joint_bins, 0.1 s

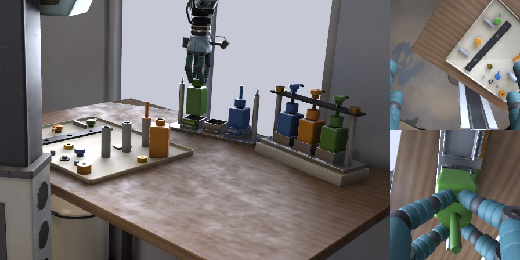R joints 86 39 -115 56 -77 66 29, 578 -346 163, 0 0 -100, -97 25 0, 2, tips 20 -7 129, 19 11 130, -19 10 130, -19 -10 130. L joints 114 38 -96 95 -70 98 -33, 472 145 452, 0 0 -100, 0 -100 0, 112, tips 19 66 131, 19 -66 131, -19 -66 131, -19 66 131. Torso joints 842. Base. Camera -1075 -464 478, 96 7 -28, 9 -99 6

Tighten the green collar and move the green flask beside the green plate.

128 128 128 128 128 128 128 0 128 128 128 128 128 128 128 128 128 128 128 128 128 128 128 128 128 128 128 255 128 128 128 128 128 128 128 128 128 128 128 128 128 128 128 128
